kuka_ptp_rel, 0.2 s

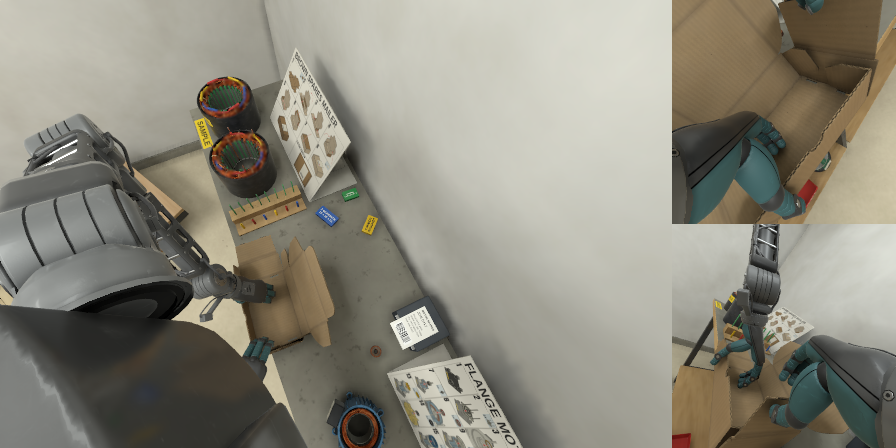R joints -30 23 -79 99 -97 -40 86, 9 122 140, 33 33 -89, 62 63 46, 36, tips 15 23 124, 21 73 125, 4 75 125, -12 75 122. L joints -19 68 -73 112 -36 -33 77, 42 280 28, -22 15 -96, -79 55 26, 71, tips 15 -4 124, 21 -92 125, 4 -89 125, -12 -86 122. Torso joints 612. Base. Head 55 69. Camera 192 46 931, 21 30 -93, 82 -57 0

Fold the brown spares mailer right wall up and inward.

R: PTP_REL {A1 0.26, A2 6.72, A3 -1.06, A4 2.71, A5 -1.78, A6 -0.23, A7 3.74}
R: GRIP(42.0)
R: SET_thumb({thumb_x -0.5, thumb_y -7.5, thumb_z 1.3})
R: SET_index({index_x 0.0, index_y 2.7, index_z 1.2})
R: SET_middle({middle_x 0.0, middle_y 1.3, middle_z 0.8})
R: SET_ring({ring_x 0.0, ring_y 2.8, ring_z 0.0})
L: GRIP(70.7)
